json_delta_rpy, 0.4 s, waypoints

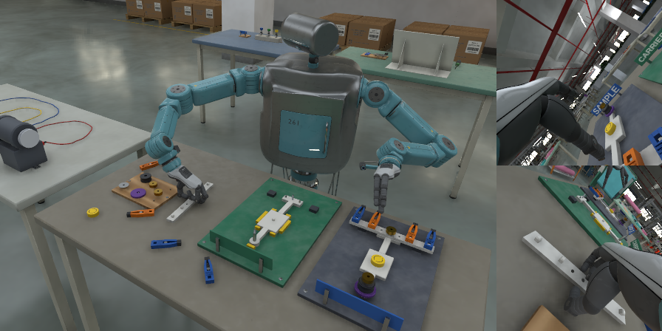R 561 -298 -4, 0 0 -100, 16 99 0, 21, tips 16 22 106, 17 72 108, 6 43 74. L 571 290 131, 70 8 -71, -71 19 -68, 96, tips 15 12 123, 21 -106 124, 4 -106 125. Base. Camera 1479 175 748, -82 -25 -51, -30 95 2

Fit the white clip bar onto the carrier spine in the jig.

{"right": {"position": {"x": 4.4, "y": 0.7, "z": 0.0}, "thumb": {"thumb_x": 0.0, "thumb_y": -0.1, "thumb_z": 0.0}, "index": {"index_x": -0.5, "index_y": 0.1, "index_z": 0.0}, "middle": {"middle_x": 0.0, "middle_y": 0.0, "middle_z": 0.1}}, "left": {"position": {"x": 0.0, "y": 0.0, "z": 0.1}, "index": {"index_x": 0.0, "index_y": 0.1, "index_z": 0.0}, "middle": {"middle_x": 0.0, "middle_y": 0.1, "middle_z": 0.0}}}
